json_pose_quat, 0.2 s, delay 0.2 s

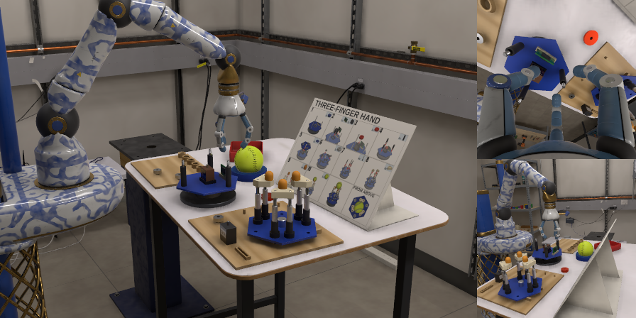R 521 -108 170, 0 0 -100, 7 -100 0, 60, tips 0 -38 146, 33 19 147, -32 19 146. Base. Camera -172 -1566 650, 42 85 -31, 89 -45 -1
{"arm": {"position": [0.521, -0.108, 0.170], "rotation": [0.001, 0.999, 0.037, 0.000], "gripper": 0.060, "thumb": [0.000, -0.038, 0.146], "index": [0.033, 0.019, 0.147], "middle": [-0.032, 0.019, 0.146]}, "base": [0.000, 0.000, 0.000]}

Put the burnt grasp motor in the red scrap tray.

{"arm": {"position": [0.463, -0.074, 0.161], "rotation": [0.003, 1.000, -0.004, -0.005], "thumb": [0.000, -0.037, 0.146], "middle": [-0.033, 0.019, 0.146]}}
